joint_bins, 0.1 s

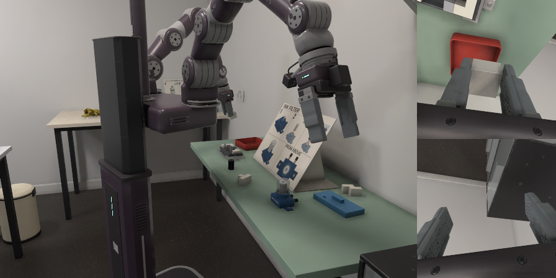R joints 100 34 9 78 0 36 -9, -35 -739 1145, -7 -38 -92, 100 -2 -6, 94. L joints 0 43 -1 114 0 6 -14, 507 188 995, 29 0 -96, 23 97 7, 38. Torso joints 812. Base. Camera -566 -1055 1284, 58 77 -25, 80 -61 -1

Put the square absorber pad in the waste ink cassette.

128 128 128 128 128 128 128 255 128 128 128 128 129 128 127 92 128 120 122 136
